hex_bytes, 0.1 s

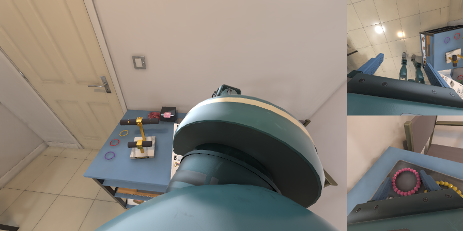R 376 622 633, 70 58 42, 52 0 -86, 77. L -539 144 -18, 0 100 0, 51 0 86, 110. Base. Head -59 40. Camera 644, 0 64 77, 100 0 0

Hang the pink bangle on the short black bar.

83D7CB7807E67C977961D800800800800800800000800800800800800
